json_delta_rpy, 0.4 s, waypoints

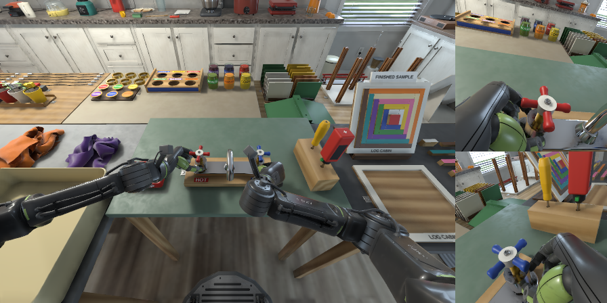R 465 -115 903, 69 23 -68, 33 -95 1, 9, tips 12 31 122, 15 64 124, 7 44 63, -10 43 56, -22 42 51. L 481 100 902, 18 -72 -67, -97 -24 1, 19, tips 15 -24 124, 14 -71 125, 7 -45 63, -10 -43 55, -22 -42 50. Base. Head 0 48. Camera 98 -1 1390, 67 0 -74, 0 -100 0

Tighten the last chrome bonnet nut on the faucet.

{"right": {"position": {"x": 9.1, "y": 6.5, "z": 1.4}, "rotation": {"roll": 0.1, "pitch": -0.4, "yaw": 0.4}, "grip": 0.14, "thumb": {"thumb_x": -0.7, "thumb_y": -4.4, "thumb_z": 0.3}, "index": {"index_x": -0.4, "index_y": 4.1, "index_z": 0.3}, "middle": {"middle_x": 0.0, "middle_y": 0.0, "middle_z": -0.7}, "ring": {"ring_x": 0.0, "ring_y": 0.6, "ring_z": 0.0}, "little": {"little_x": 0.0, "little_y": 0.5, "little_z": 0.0}}, "left": {"position": {"x": 2.1, "y": 0.9, "z": 0.6}, "rotation": {"roll": 0.0, "pitch": -0.2, "yaw": -0.1}, "grip": 0.26, "thumb": {"thumb_x": -0.1, "thumb_y": 4.4, "thumb_z": 0.1}, "index": {"index_x": 0.0, "index_y": -4.8, "index_z": 0.3}, "middle": {"middle_x": 0.1, "middle_y": 0.8, "middle_z": 0.5}, "ring": {"ring_x": -0.1, "ring_y": 0.6, "ring_z": 0.1}, "little": {"little_x": 0.5, "little_y": 0.3, "little_z": 0.8}}}
